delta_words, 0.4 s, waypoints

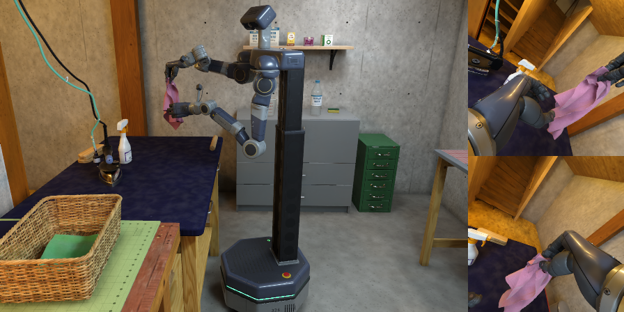R -353 238 1996, -37 91 16, -84 -41 36, 0, tips 14 38 125, 22 50 125, 4 50 126, -13 47 122, -28 49 109. L -301 367 1908, -34 21 92, 94 0 35, 32, tips 15 -24 124, 21 -70 125, 4 -71 125, -12 -71 121, -28 -73 110. Base. Camera 1511, 0 32 95, 100 0 0

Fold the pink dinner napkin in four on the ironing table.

R right 0t502517494i499490496m500496498r500501500l500501500 L right 0 close 1t500500500i500500500m500500500r500500500l500499500 B500500500
